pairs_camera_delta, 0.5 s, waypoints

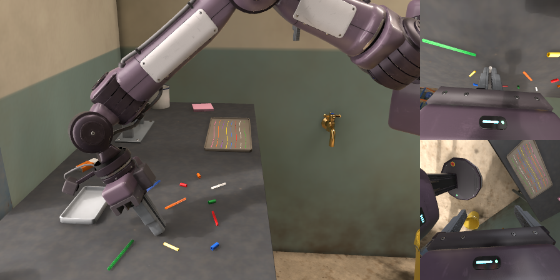R 282 -268 994, 0 93 36, -77 -23 59, 110. L -96 156 693, 50 82 30, 3 -36 93, 6. Camera 1208, 0 -93 -36

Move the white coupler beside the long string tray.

R: position x=-38 y=+70 z=-1 rotation rx=-5.4 ry=+5.6 rz=+9.7 | L: position x=+48 y=-73 z=+67 rotation rx=+0.0 ry=-5.9 rz=-2.5 grip=-6
